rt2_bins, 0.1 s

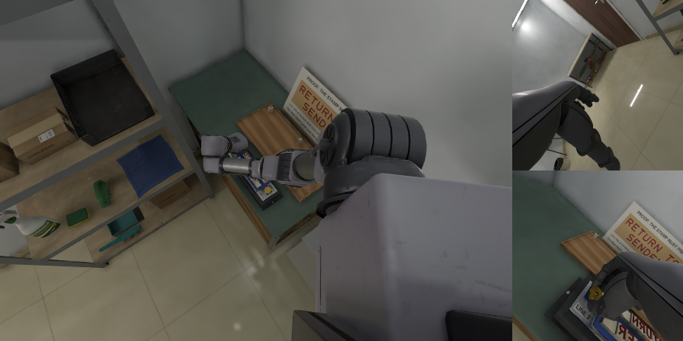R 313 -545 858, -2 -3 -100, -61 -79 3, 21, tips 15 29 124, 22 65 125, 5 65 125, -12 42 56, -28 40 51. L 276 281 933, -1 34 -94, -92 -37 -13, 96, tips 15 12 123, 26 -105 124, 5 -106 125, -16 -106 122, -40 -102 103. Base. Head -83 66. Camera 167 -59 1750, 5 -40 -91, -99 -12 0

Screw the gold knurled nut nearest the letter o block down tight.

0 128 128 128 129 128 88 239 128 128 128 128 128 128 128 128 128 128 128 128 128 128 128 128 128 128 128 128 128 0 128 128 128 128 128 128 128 128 128 128 128 128 128 128 128 128 128 128 128 128
